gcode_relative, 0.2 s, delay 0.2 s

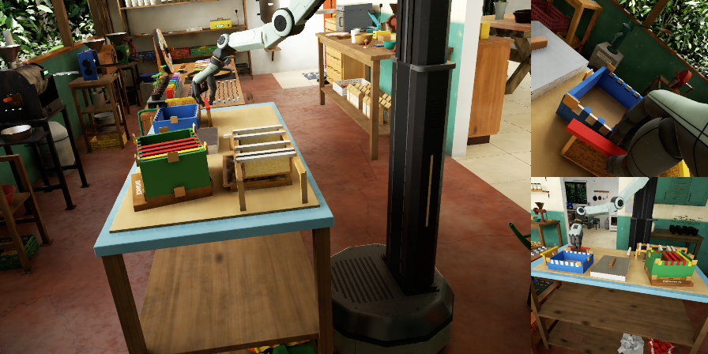R 640 -440 968, 0 0 -100, 100 4 0, 13, tips 19 39 149, 31 71 151, 8 72 150, -13 50 70. Base. Camera 537 1425 1403, -6 -91 -40, -99 10 -8

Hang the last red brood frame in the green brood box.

G91 G1 X5.3 Y13.0 Z34.4 A-0.1 B-0.1 C-2.0 S0.0
